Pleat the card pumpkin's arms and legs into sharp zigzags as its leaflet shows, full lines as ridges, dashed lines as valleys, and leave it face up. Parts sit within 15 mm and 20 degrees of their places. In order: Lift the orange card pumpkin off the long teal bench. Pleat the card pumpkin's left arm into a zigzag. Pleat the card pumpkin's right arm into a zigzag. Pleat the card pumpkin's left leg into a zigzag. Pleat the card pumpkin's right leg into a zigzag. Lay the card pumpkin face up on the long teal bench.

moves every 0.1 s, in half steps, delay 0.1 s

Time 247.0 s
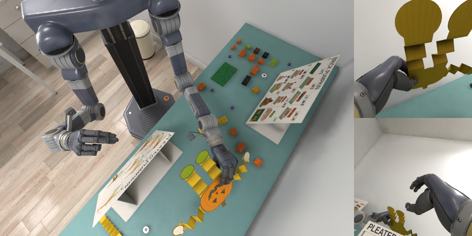C568 R444631286597524496523405480042t515518624i524576625m506575625r490540566l478539559e384701342 L536681255501553415452574546000t515461624i523451625m506451625r490460560l480461554e500697383

L510566457
L510562461
L508556473497500499500
L506548484
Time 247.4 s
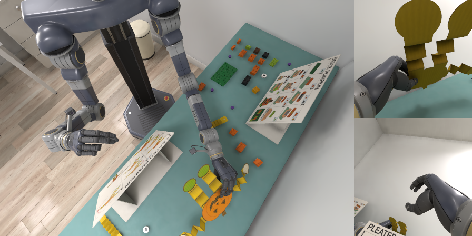C568 R444631286597524496523405480042t515518624i524576625m506575625r490540566l478539559e384701342 L538695246502553415452575546000t515461624i523451625m506451625r490460560l480461554e505692377

L504542494500498500500
L499538498
L496538502
L499532503
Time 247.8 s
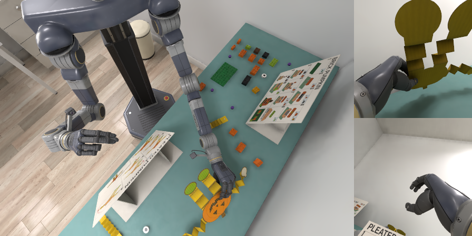C568 R444631286597524496523405480042t515518624i524576625m506575625r490540566l478539559e384701342 L539705244502553415452575545000t515461624i523451625m506451625r490460560l480461554e507689374

L499518503
L499506503
L499500503
hold
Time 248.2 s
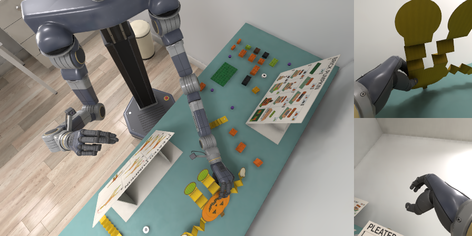C568 R444631286597524496523405480042t515518624i524576625m506575625r490540566l478539559e384701342 L539709244502553415452575545000t515461624i523451625m506451625r490460560l480461554e508689373

hold
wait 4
L494508511503500503500t502484494i498508497m499507496l500501500
L488518518509500507500t499500500i500501500m500501500l500500501
L487524521512502508500t500502500i500499500m500499500l500499500
